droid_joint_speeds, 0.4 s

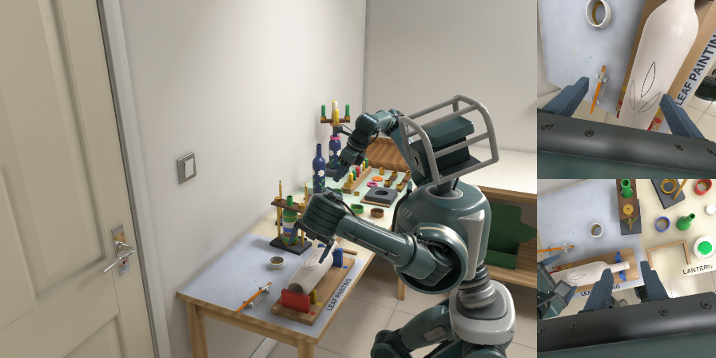R joints 134 44 -86 121 -71 103 88, 357 -163 1083, 42 -10 -90, -19 -98 1, 40. L joints 123 23 -112 118 -89 66 -5, 421 40 902, 37 -6 -93, -92 13 -38, 103. Torso joints 258. Base. Camera 68 1338 1708, 32 -87 -38, -94 -33 -4

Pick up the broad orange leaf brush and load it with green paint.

[0.00, 0.00, 0.00, -0.01, 0.00, 0.00, 0.00, 0.63, -0.51, 0.63, 0.34, -0.78, 0.91, -0.13, -1.67, 0.06, -0.001, 0.000, 0.000, 0.000]
